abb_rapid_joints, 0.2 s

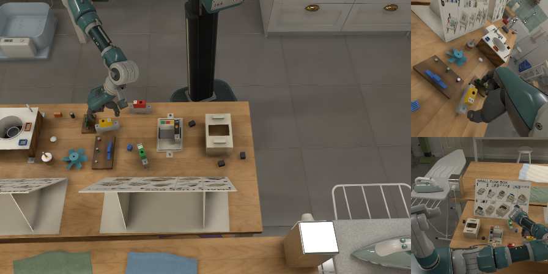R joints 44 102 -59 114 59 -90 120, 331 -554 89, 0 0 -100, -18 -98 -1, 46, tips 15 5 124, 15 88 125, 6 44 74, -10 40 66, -22 39 59. Torso joints 694. Base. Camera 1096 -512 1172, -44 21 -87, 38 92 2
MoveAbsJ [43.8,101.6,-59.3,114.0,58.6,-90.3,119.9], vmax, fine, tool0;
g_MoveTo 46.1;
Set_thumb [14.9,4.9,124.2];
Set_index [14.8,88.2,125.3];
Set_middle [6.0,43.8,73.9];
Set_ring [-10.1,40.3,66.0];
Set_little [-21.6,39.4,59.3];
Set_torso [694.5];
Set_base [0.0,0.0,0.0];

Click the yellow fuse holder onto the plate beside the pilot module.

MoveAbsJ [43.2,101.6,-60.3,113.2,57.8,-88.7,120.3], vmax, fine, tool0;
g_MoveTo 46.0;
Set_thumb [14.2,4.9,124.1];
Set_index [14.8,89.0,125.2];
Set_middle [6.0,43.6,73.6];
Set_ring [-10.2,40.5,65.3];
Set_little [-21.1,39.3,59.5];
Set_base [-0.1,-0.1,0.0];
